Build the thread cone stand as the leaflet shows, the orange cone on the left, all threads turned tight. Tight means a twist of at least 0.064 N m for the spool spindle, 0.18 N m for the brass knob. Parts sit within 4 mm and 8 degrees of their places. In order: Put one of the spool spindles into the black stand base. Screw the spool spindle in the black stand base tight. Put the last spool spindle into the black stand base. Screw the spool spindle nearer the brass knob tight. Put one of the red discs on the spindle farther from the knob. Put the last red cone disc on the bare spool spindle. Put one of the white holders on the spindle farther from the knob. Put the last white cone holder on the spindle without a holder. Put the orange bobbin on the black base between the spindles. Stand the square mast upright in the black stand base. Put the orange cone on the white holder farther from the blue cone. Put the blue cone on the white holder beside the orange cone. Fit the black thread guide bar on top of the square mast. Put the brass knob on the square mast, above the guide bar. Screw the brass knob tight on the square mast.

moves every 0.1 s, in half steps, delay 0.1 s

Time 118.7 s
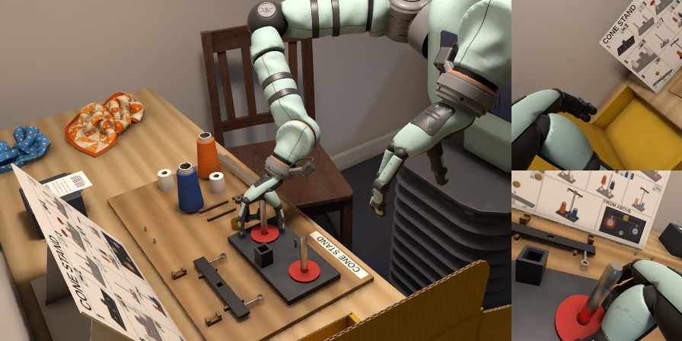C533 R492674467505593463401500485044t513500604i513578605m505536562e502593548 L541595384500600500589500547080t513510603i518411604m503410605e628573368

R501442502
R501420502
R501410502e507436512
R501422502
R503442501
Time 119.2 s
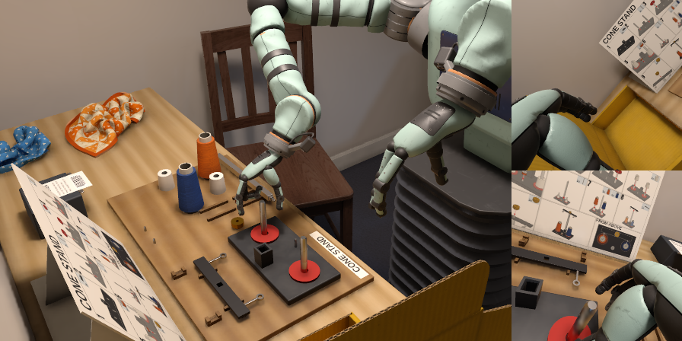C533 R492658467505593463401499485043t513501604i512577605m505536562e503582551 L541595384500600500589500547080t513510603i518411604m503410605e629573368

R503466501
hold
hold
hold
Rm500500501
Rt500498501i502504501m499501510
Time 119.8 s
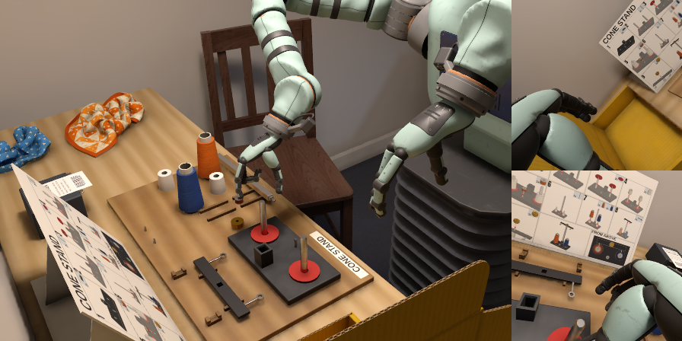C533 R493651467505593463401500485043t513501604i512577605m505536562e504576553 L541595384500600500589500547080t513510603i518411604m503410605e628573368

Rt500493500i505507500m499512529
Rt500490500i505509500m499531540
Rt500491499i506508499m501549533
Rt500494499i504506499m501539516
Rm501525502
